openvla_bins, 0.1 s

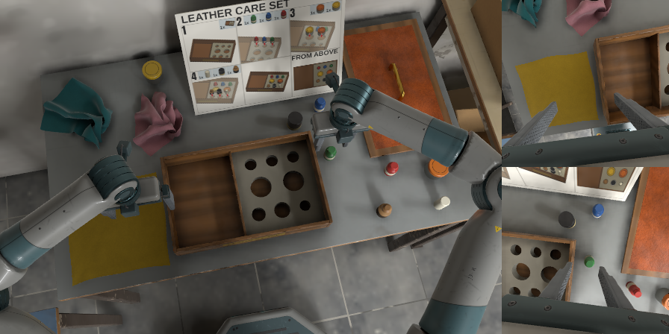R 203 -60 1235, -1 29 96, 99 -15 6, 60. L -257 99 1150, -1 30 95, 99 -16 6, 128. Base. Camera 1264, 1 -30 -95

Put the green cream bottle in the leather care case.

129 129 130 128 128 128 119 128 128 128 128 128 128 255 128 128 128
